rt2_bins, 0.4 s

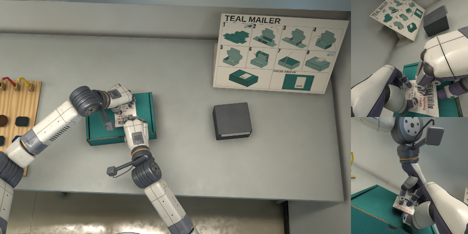R 539 -33 921, 56 32 -76, 78 10 62, 7, tips 15 30 124, 16 62 125, 6 43 74, -10 40 66, -22 39 59. L 600 -24 909, 1 -1 -100, -63 78 -2, 15, tips 15 -26 124, 15 -68 125, 6 -43 74, -10 -40 66, -21 -39 60. Base. Camera 104 -216 2201, 34 1 -94, 4 -100 0

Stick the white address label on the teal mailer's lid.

0 104 124 138 128 128 128 238 128 128 128 128 128 128 128 128 128 128 128 128 128 128 128 128 128 128 128 128 128 199 128 129 128 128 128 128 128 128 128 128 128 128 128 128 128 128 128 128
